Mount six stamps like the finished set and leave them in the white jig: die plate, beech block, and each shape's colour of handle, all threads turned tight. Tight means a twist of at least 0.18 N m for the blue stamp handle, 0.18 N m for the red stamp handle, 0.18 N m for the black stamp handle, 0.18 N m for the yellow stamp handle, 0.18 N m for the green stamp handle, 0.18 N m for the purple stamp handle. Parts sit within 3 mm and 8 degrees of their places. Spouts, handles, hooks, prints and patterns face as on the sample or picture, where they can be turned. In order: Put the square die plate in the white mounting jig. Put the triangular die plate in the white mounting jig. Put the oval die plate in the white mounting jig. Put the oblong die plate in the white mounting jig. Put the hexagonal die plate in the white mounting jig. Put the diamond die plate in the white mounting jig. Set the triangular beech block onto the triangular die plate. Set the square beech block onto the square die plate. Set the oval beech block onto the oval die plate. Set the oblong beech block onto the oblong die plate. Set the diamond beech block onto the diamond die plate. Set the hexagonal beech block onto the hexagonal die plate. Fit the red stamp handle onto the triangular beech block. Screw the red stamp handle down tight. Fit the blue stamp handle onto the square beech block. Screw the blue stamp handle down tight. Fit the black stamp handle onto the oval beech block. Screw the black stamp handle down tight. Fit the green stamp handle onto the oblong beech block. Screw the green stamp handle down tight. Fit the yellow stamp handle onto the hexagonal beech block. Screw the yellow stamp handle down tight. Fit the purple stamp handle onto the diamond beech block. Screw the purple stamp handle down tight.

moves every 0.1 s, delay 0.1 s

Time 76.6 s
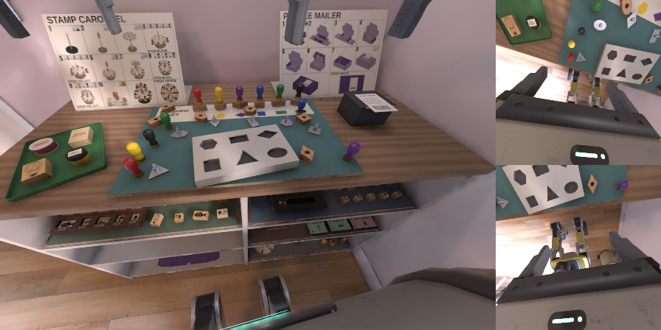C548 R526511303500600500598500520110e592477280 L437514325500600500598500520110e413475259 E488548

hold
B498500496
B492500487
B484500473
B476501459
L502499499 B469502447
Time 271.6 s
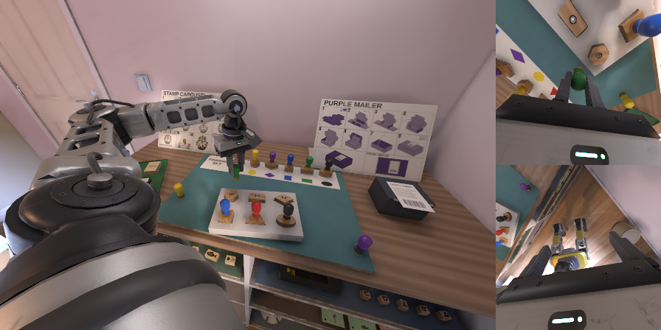C535 R576516240500600500564500423110e587481171 L495585357499600501424500435025e427537336 E550535

L536502469499455499500e525507515
L531505473500464500500
L520507483500480500500
L509508492499493500500
hold
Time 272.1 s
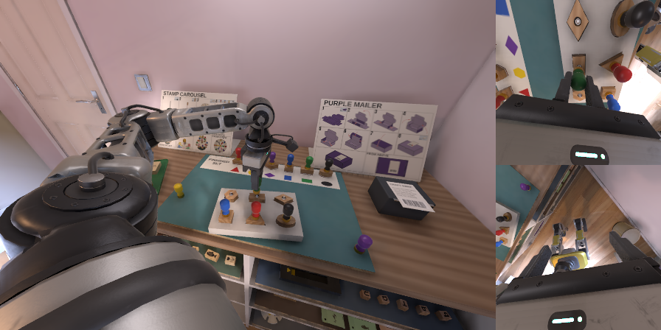C535 R576516240500600500564500423110e587481171 L508587345500600500465500406025e437540341 E550535

L501501500
L500500500
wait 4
L500501500
L500502500
L500503500
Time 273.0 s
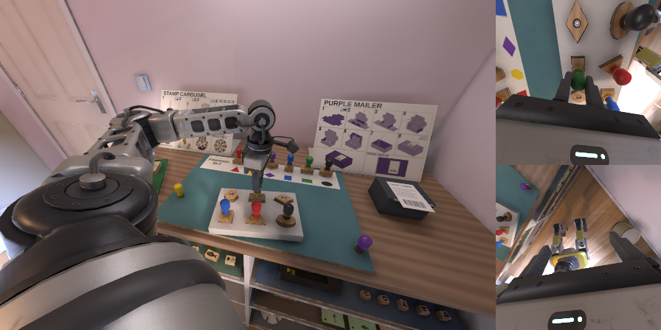C535 R576516240500600500564500423110e587481171 L508588345500600500465500406025e437540341 E550535

L500504500
L500505500
L500504500
L500503500
L500502500501504500500
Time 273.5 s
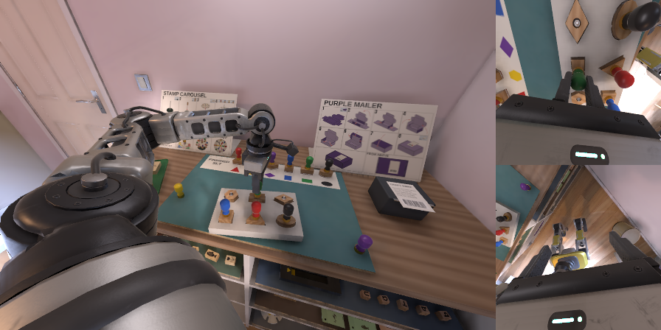C535 R576516240500600500564500423110e587481171 L508590345500600499465499406025e437541341 E550535

L500501500501524500500
L500501500500546500500
L500501500500557500500
L500501500500559500500
L500501500500560500500
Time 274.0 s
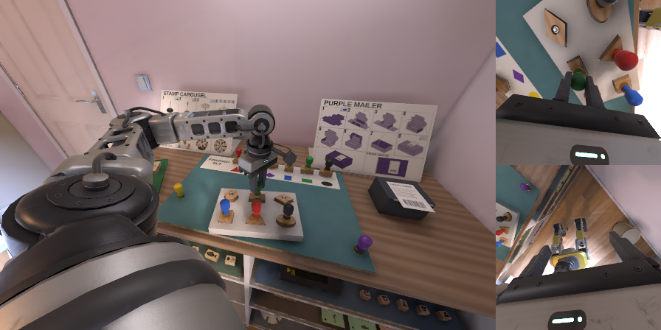C535 R576516240500600500564500423110e587481171 L508590345500600500415500447025e437541341 E550535

L500501500500560500500
L500501500500560500500
L500501500500560500500
L500501500500560500500e499498500
L500501500500560500500
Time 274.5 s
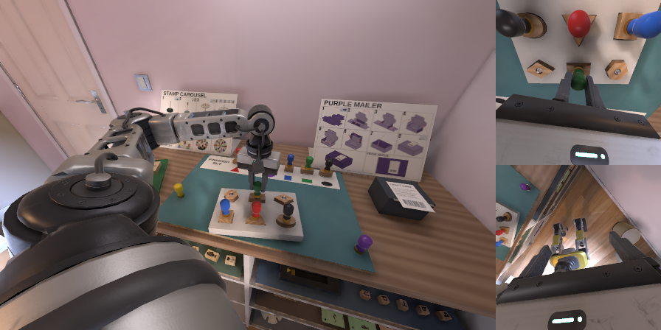C535 R576516240500600500564500423110e587481171 L508590345500600500414500551025e437541341 E550535

L500501500500560500500
L500501500500560500500
L500501501500561500500
L500501501500561500500
L500501501500560500500
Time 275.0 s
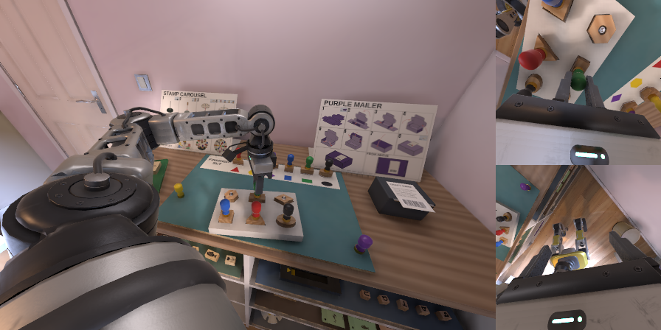C535 R576516240500600500564500423110e587481171 L508590345500600500507500600025e437541341 E550535

L500501500500559500500e499498500
L500501500500560500500
L500501500500560500500
L500501501500560500500
L500501501500560500500
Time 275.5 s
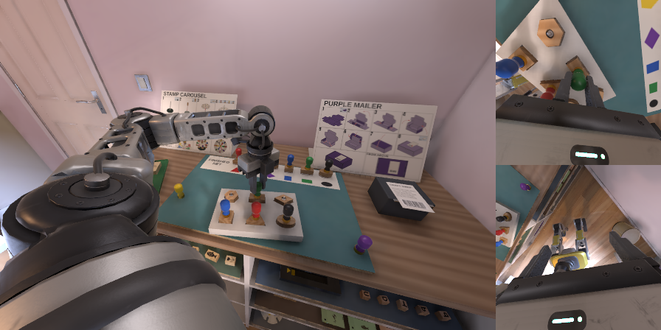C535 R576516240500600500564500423110e587482171 L508591345500600500592500540025e437541341 E550535

L500501500500560500500
L500501500500560500500
L500501500500560500500
L500501500500560500500e498498500
L500501500500560500500
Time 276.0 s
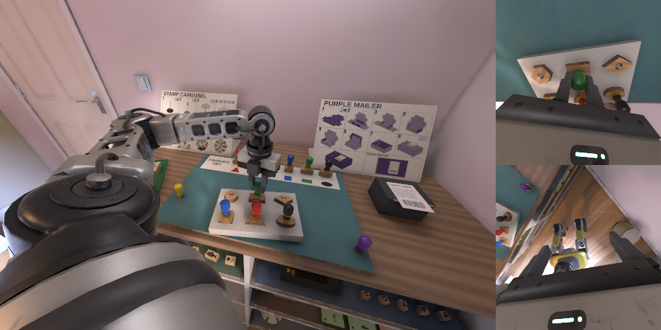C535 R576516240500600500564500423110e587482171 L508591345500600500577500437025e437541341 E550535

L500501500500556500500
L500501500500536500500
L500501500500514500500
hold
hold
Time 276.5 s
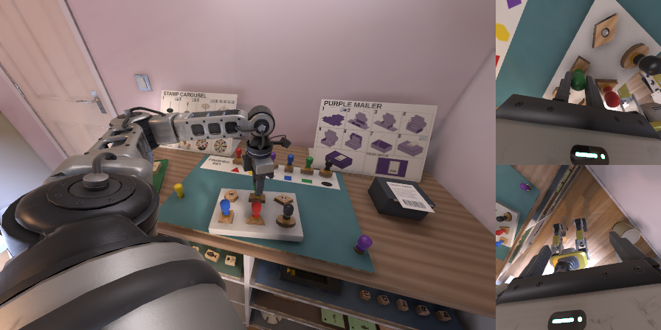C535 R576516240500600500564500423110e587481171 L508591345500600500523500403025e437541341 E550535

L500501500500499500510
L500501500500499500509
hold
L500500500500500500500
L500500500500496500500
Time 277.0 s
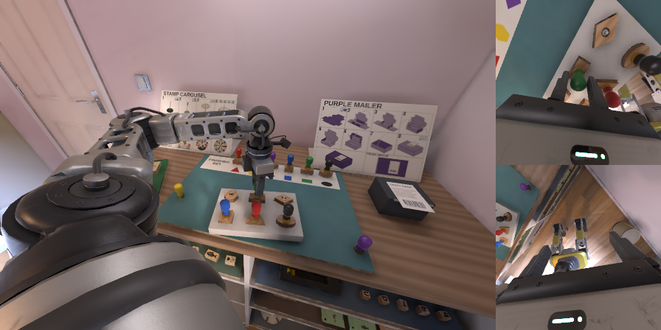C535 R576516240500600500564500423110e587481171 L508591345500600500523500403034e437541341 E550535

L500499500500475500500
L500499500500453500500
L500500500500442500500
L500500500500439500500
L501500501500439500500e501497501
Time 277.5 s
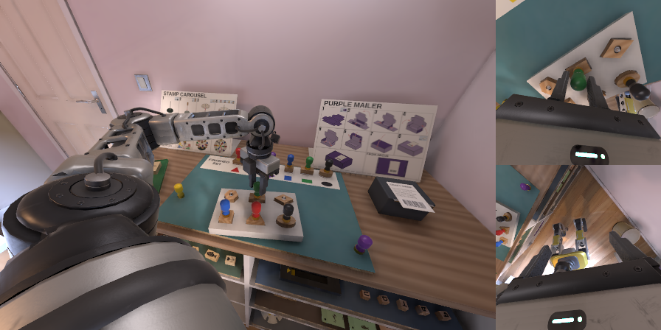C535 R576516240500600500564500423110e587481171 L508591345500600500579500439034e437542341 E550535

L501500500500439500500
L500499500500439500500
L499500500500439500500
L500500500500439500500
L500500500500439500500
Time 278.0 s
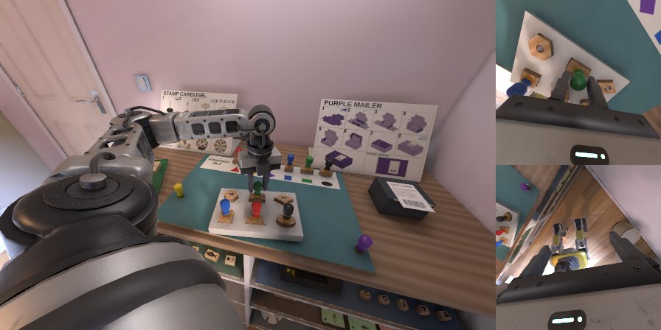C535 R576516240500600500564500423110e587481171 L508590345500600500590500544034e437541341 E550535

L500500500500439500500
L500500500501439500500
L500500500501439500500
L500500500500439500500
L500500500500439500500
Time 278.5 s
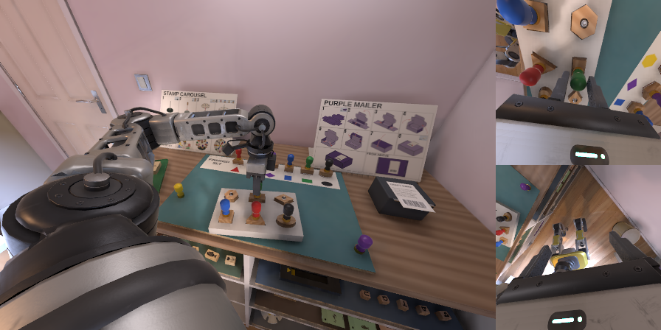C535 R576516240500600500564500423110e587481171 L508590345500600500500500600034e437541341 E550535

L500500500500439500500e499498500
L500500500500439500500
L500500500500439500500
L500501500500439500500
L500500500500439500500
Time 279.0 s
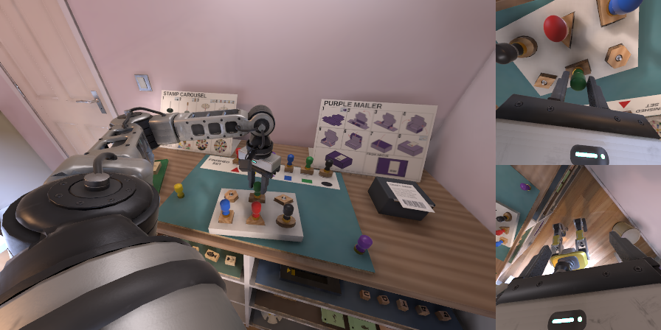C535 R576516240500600500564500423110e587481171 L508591345500600500410500544034e437541341 E550535

L500500500500439500500
L500500500500439500500
L500500500500439500500e499498500
L500500500500439500500
L500500500500439500500
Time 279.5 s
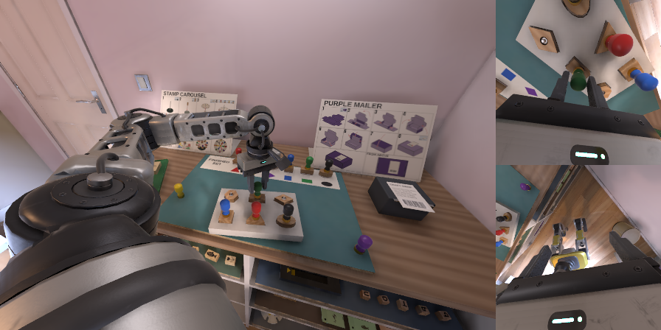C535 R576516240500600500564500423110e587481171 L508591345500600500421500439034e436541341 E550535

L500500500500443500483
L500500500500464500500
hold
L500500500500498500500
L500500500500504500500
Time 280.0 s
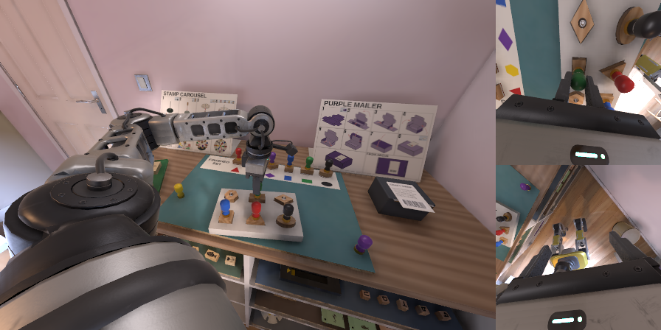C535 R576516240500600500564500423110e587482171 L508591345500600500475500403025e436542341 E550535

L500500500500525500500
L500500500500547500500
L500500500500558501500
L500500500500561501500
L500500500500561500500e499498500
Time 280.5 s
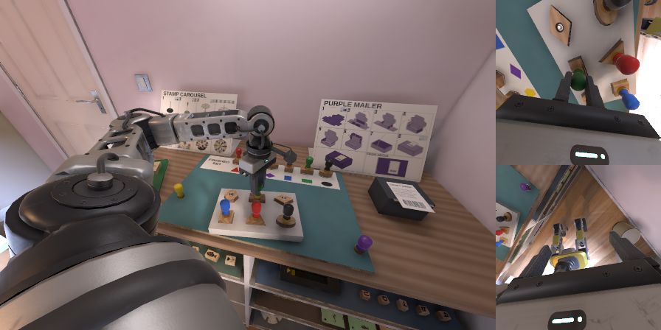C535 R576516240500600500564500423110e587481171 L508591345500600500427500432025e437542341 E550535

L500500500500561500500
L500500500500561500500
L500500500500561500500
L500500500500561500500
L500500500500561500500
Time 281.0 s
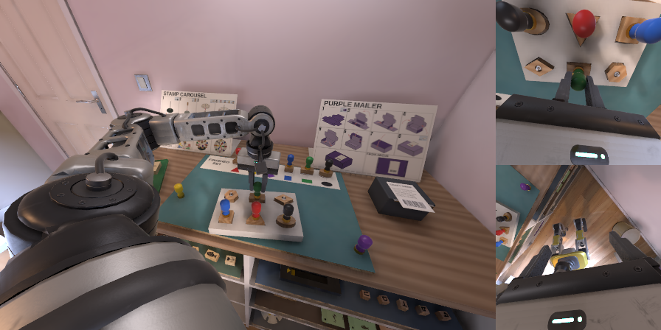C535 R576516240500600500564500423110e587481171 L508591345500600500411500546025e437542341 E550535

L500500500500561500500e501497501
L500500500500561500500
L500500500500561500500
L500500500500561500500
L500500501500561500500
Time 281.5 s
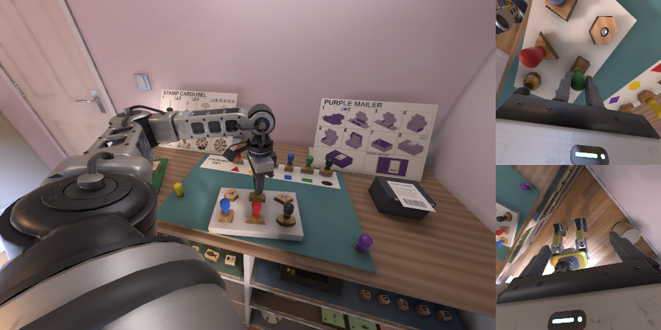C535 R576515240500600500564500423110e587481171 L508590345500600500502500600025e437540341 E550535

L500500501500561499500
L500500500500561499500
L500500500500561500500
L500500500501561500500
L500500501500561500500e499497500
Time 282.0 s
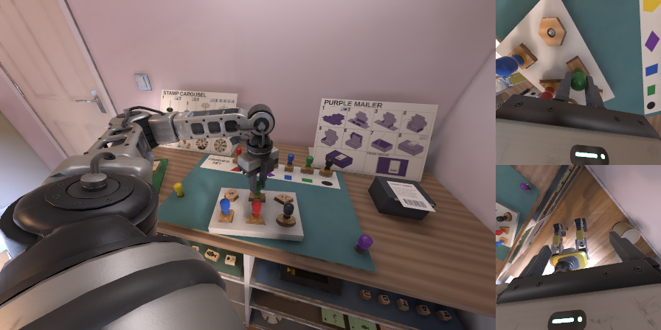C535 R576515240500600500564500423110e587481171 L508590345500600500590500543025e437541341 E550535

L500500500500561500500
L500500500500561500500
L500501500500561500500
L500500500500561500500
L500500500500561500500
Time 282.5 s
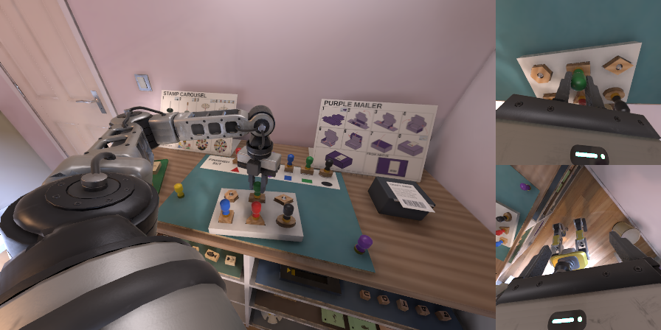C535 R576516240500600500564500423110e587481171 L508591345500600500578500438025e437541341 E550535

L500500500500557500500
L500500500500537500500
hold
hold
L500500500500500500500
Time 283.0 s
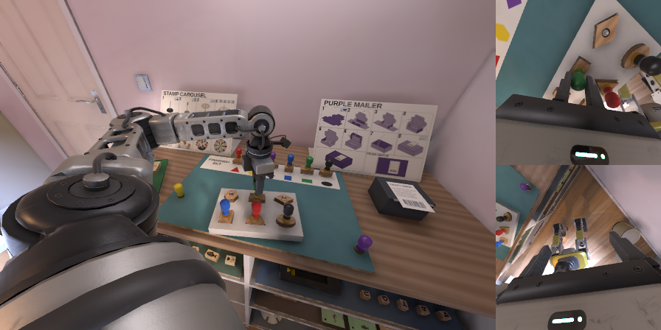C535 R576516240500600500564500423110e587481171 L508591345500600500523500403025e437541341 E550535

hold
L500500500500500500510
L500500500500500500509
hold
hold
L500500500500496500500
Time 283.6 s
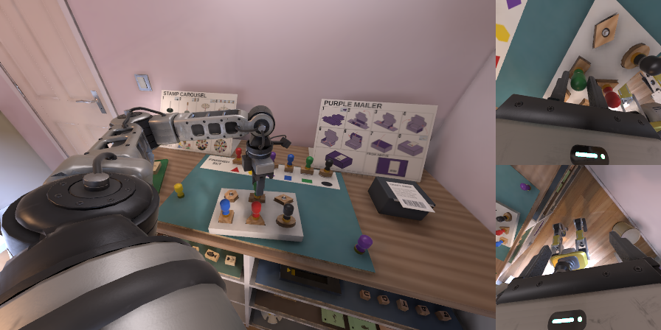C535 R576516240500600500564500423110e587481171 L508591345500600500523500403034e437541341 E550535

L500500500500475500500
L500500500500453500500
L500500500500442500500
L500500500500439500500e499498500
L500500500500439500500
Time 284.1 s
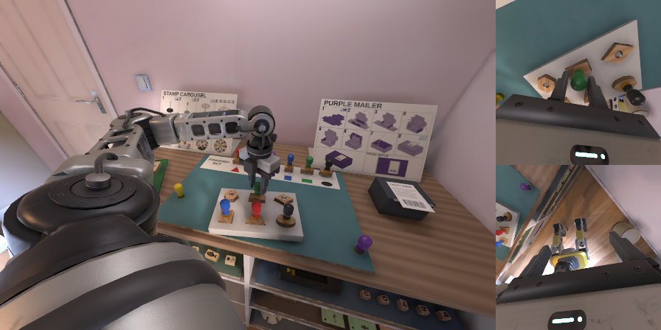C535 R576516240500600500564500423110e587481171 L508591345500600500585500448034e437541341 E550535

L500500500500439500500
L500501500500439500500
L500500500500439500500
L500500500500439499500
L500500500500439500500
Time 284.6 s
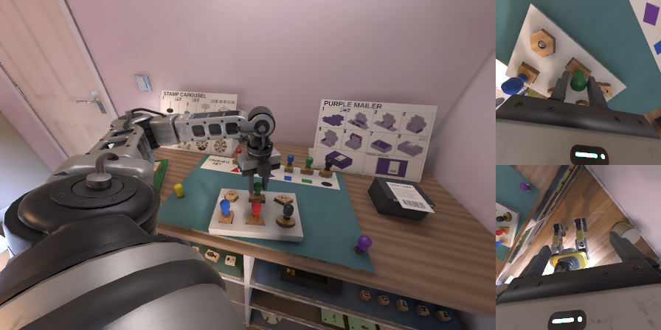C535 R576516240500600500564500423110e587482171 L508591345500600500584500554034e437542341 E550535

L500500500500439500500e501497501
L500500500500439500500
L500499500501439500500
L500500500500439500500
L500500500500439500500
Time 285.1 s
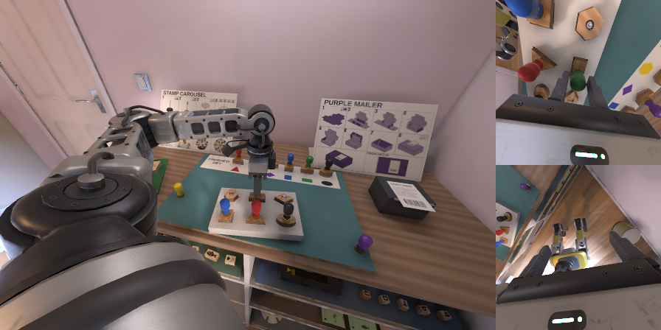C535 R576515240500600500564500423110e587481171 L508590345500600500489500599034e437540341 E550535

L500500500500439500500
L500500500500439500500
L500500500500439500500
L500500500500439500500
L500500500500439500500
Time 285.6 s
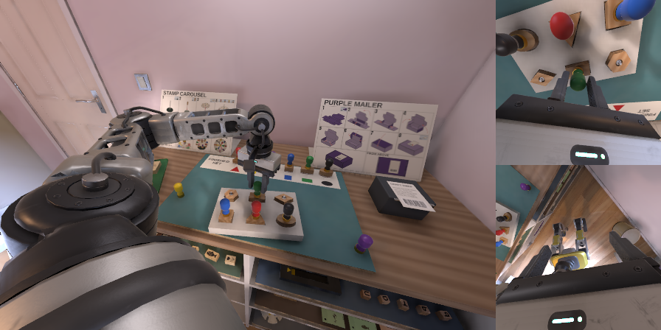C535 R576515240500600500564500423110e587481171 L508590345500600500406500534034e436541341 E550535

L500500500500439500500e500497500
L500500500500439500500
L500500500500439500500
L500500500500439500500
L500500500500439500500
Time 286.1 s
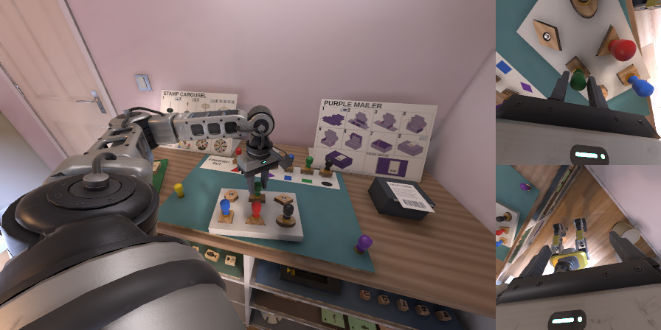C535 R576516240500600500564500423110e587481171 L508591345500600500428500430034e436541341 E550535

L500500500500444500482
L500500500500464500500
L501500500500486500500
hold
L500500500500504500500
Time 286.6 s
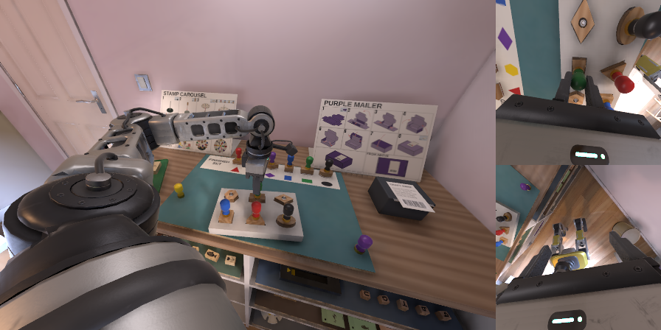C535 R576516240500600500564500423110e587481171 L508591345500600500475500403025e437541341 E550535

L500500500500525500500
L500500500500547500500
L500500500500559500500
L500500500500561500500
L500500500500561500500e502496501
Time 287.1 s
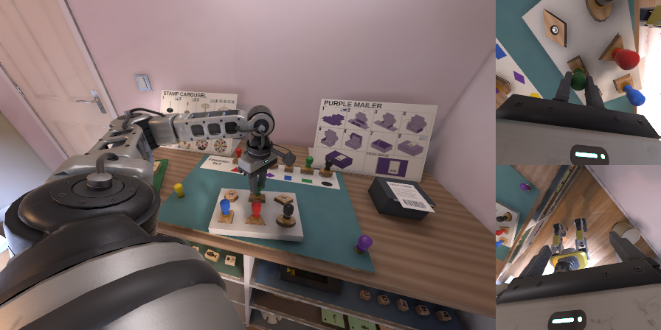C535 R576516240500600500564500423110e587481171 L508591345500600500414500450025e436542341 E550535

L500500500500561501500
L500500500500561500500
L500501500500561500500
L500500500500561500500
L500500500500561500500
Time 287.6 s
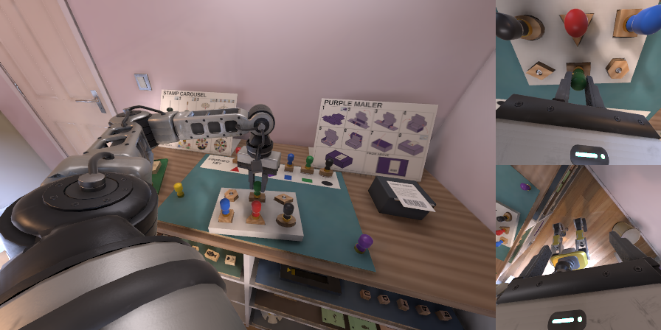C535 R576515240500600500564500423110e587481171 L509590345500600500417500555025e437540341 E550535

L500500500500561500500
L500500500500561500500
L500500500500561500500
L500500500500561500500
L500500500500561500500e499497500
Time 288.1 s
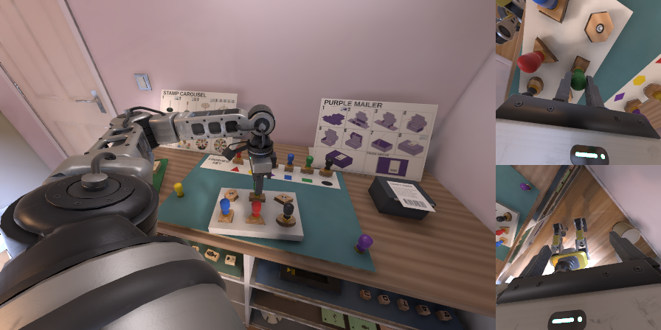C535 R576515240500600500564500423110e587481171 L508590345500600500513500599025e437541341 E550535

L500500500500561500500
L500500501500561500500
L500501501500561500500
L500500501500561499500
L500500500500561499500
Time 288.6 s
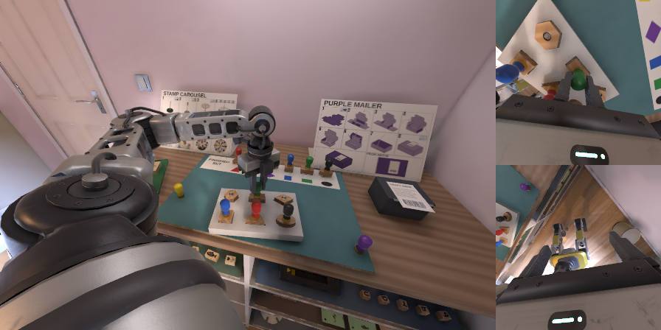C535 R576516240500600500564500423110e587481171 L508591345500600500595500532025e437541341 E550535

L500500500500561500500
L500500500501561500500
L500500500500561500500
L500500500500561500500
L500500500500561500500e499498500
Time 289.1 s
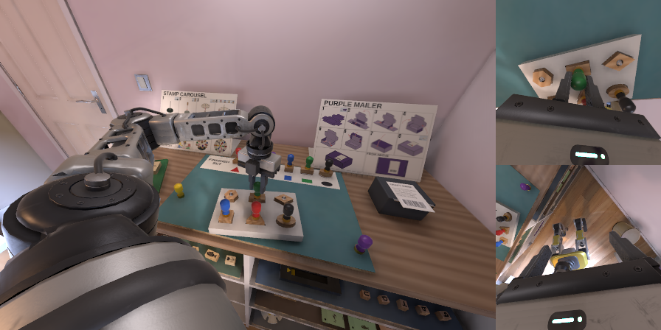C535 R576516240500600500564500423110e587481171 L508591345500600500571500429025e437541341 E550535

L500500500500557500500
L500500500500537500500
hold
hold
hold
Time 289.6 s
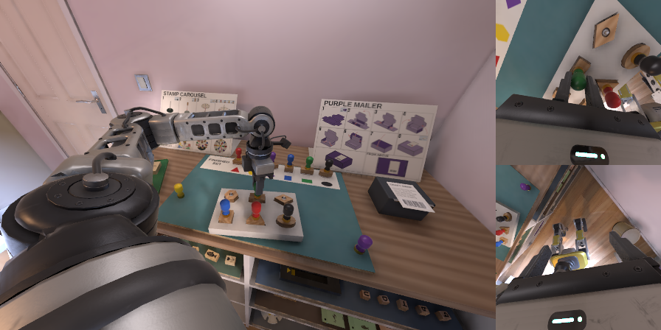C535 R576516240500600500564500423110e587481171 L508591345500600500523500403025e437541341 E550535

L500500500500500500510
L500500500500500500509
hold
hold
L500500500500488500500
L500500500500466500500
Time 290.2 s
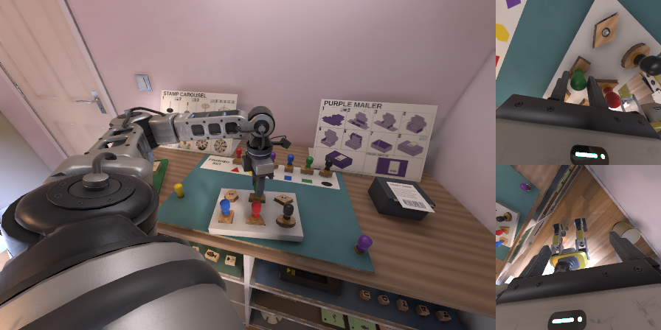C535 R576516240500600500564500423110e587481171 L508591345500600500525500403034e437541341 E550535

L500500500500451500500
L500500500500446500500
L500500500500445500500
L500500500500444500500e498498500
L500500500500444500500
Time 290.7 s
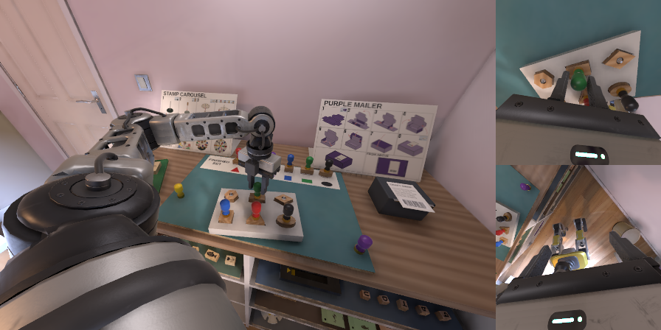C535 R576516240500600500564500423110e587481171 L508591345500600500591500460034e437541341 E550535

L500500500500444500500
L501500500500444500500
L500500500500445500500
L500500500500445500500
L500500500500444500500
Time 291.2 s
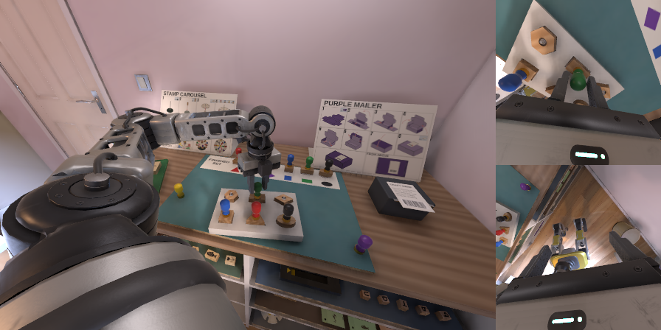C535 R576516240500600500564500423110e587481171 L508591345500600500582501557034e437541341 E550535

L500500500501444500500
L500500500501445500500e498498500
L500500500500445500500
L500500500500444500500
L500500500500444500500
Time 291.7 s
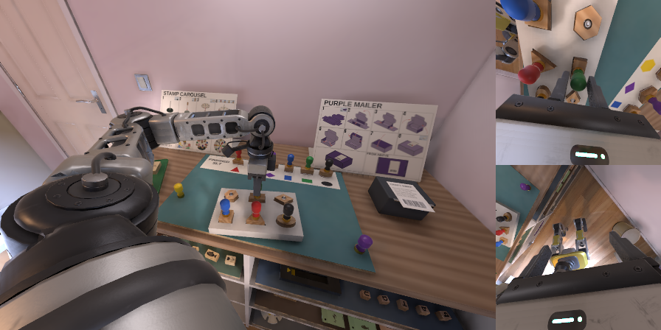C535 R576516240500600500564500423110e587481171 L508591345500600500495500600034e437541341 E550535

L500500500500445500500
L500500500500457500483
L500500500500478500500
hold
hold
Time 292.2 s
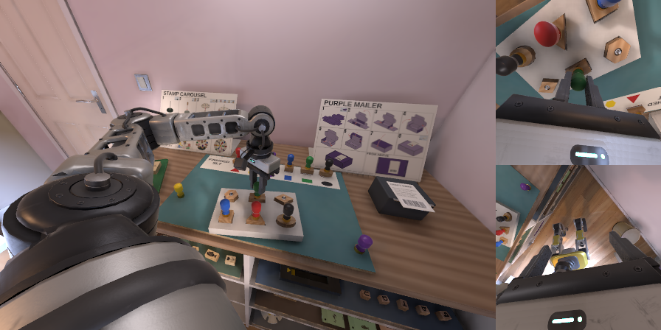C535 R576515240500600500564500423110e587481171 L508591345500600500432500573025e437541341 E550535

L500500500500513500500
L500500500500535500500
L500500500500551500500
L500500500500557500500e498497500
L500500500500557500500
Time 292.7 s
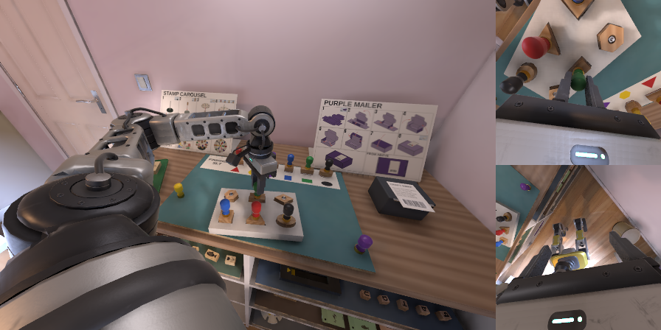C535 R576516240500600500564500423110e587481171 L508591345500600500479500598025e437541341 E550535

L500500500500557500500
L500500500500558500500
L500500500500558500500
L500500500500558500500
L500500500500557500500
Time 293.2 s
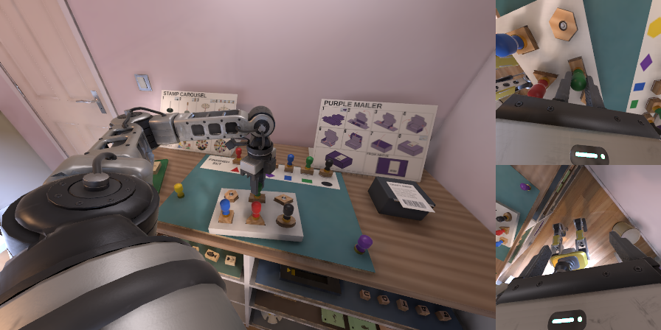C535 R576516240500600500564500423110e587481171 L508591345500600500574500567025e437541341 E550535

L500500500500557500500
L500500500500558500500
L500500500500553500500
L500500500500543500500e499497500
L500500499500533501500
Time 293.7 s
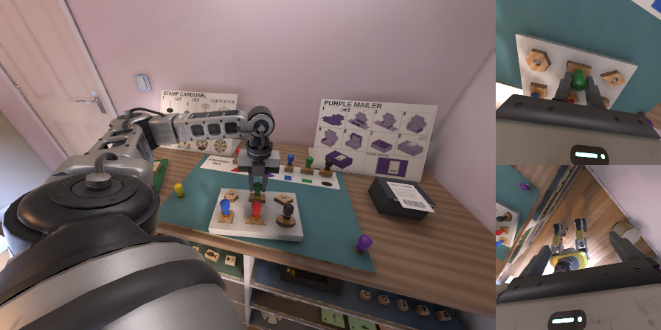C535 R576516240500600500564500423110e587481171 L508591345501600500597500476026e436541341 E550535

L500500500500524501500
L500501500500516500500
L500500500500508500500
hold
hold
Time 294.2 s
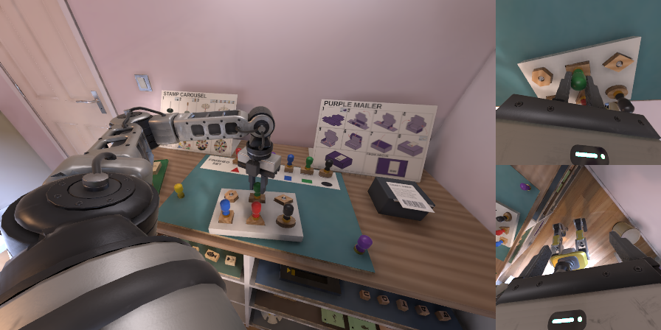C535 R576516240500600500564500423110e587482171 L508591345500600500586500449025e437541341 E550535

hold
L500501500500501500513
hold
hold
hold
hold
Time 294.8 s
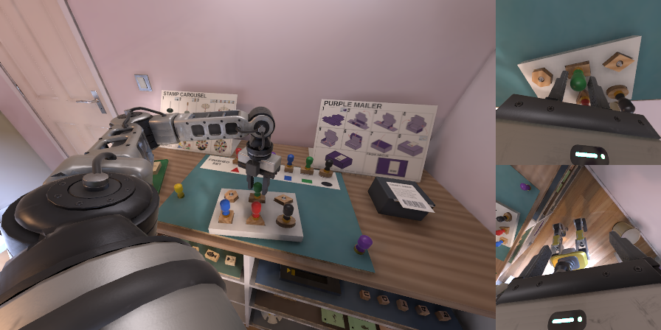C535 R576516240500600500564500423110e587482171 L508591345500600500585500448038e437541341 E550535

hold
L500491500500497500500
L499481500500491500500
L496476501500480500500
L489477502500469500505
L475484504500458500500
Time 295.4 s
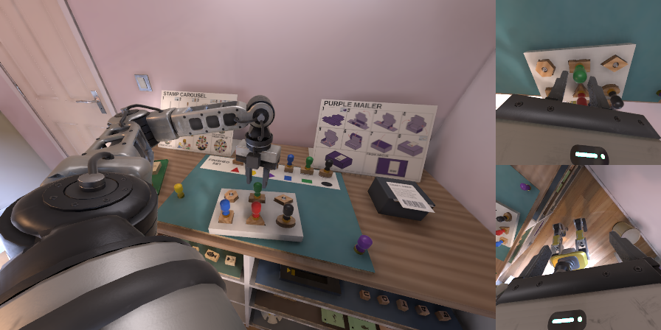C535 R576516240500600500564500423110e587481171 L506583345500600500596500473040e435539340 E550535

L461492506500450500500
L454498507500446500500
L453500507500445500500
L453500507499444500500e462488468
L453500507500444500500e466490466
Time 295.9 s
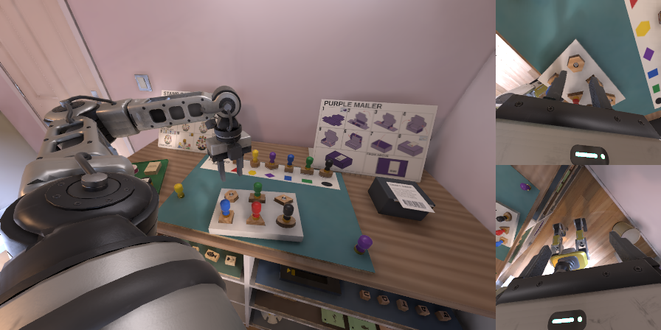C535 R576516240500600500564500423110e587481171 L483580349500600500576500565043e415532327 E550535

L453500507500445500500
L453500507500445500500
L453500507500445500500
L453500507500445500500e482490467
L453503507500445501500e485493470
